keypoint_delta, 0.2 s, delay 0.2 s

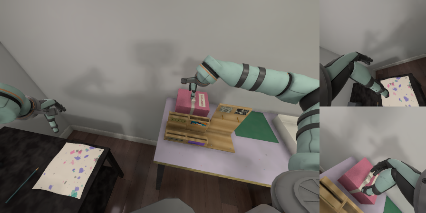R 170 366 451, 0 100 0, 12 0 99, 47, tips 13 10 105, 18 71 106, 3 69 105. L -352 364 272, 0 100 0, 31 0 -95, 81, tips 13 10 103, 18 -89 104, 3 -89 105. Base. Camera 577, 3 72 69, 100 -4 0

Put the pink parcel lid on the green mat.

R513515525486500519514499485t500510499i500489499m500494499 L500500500
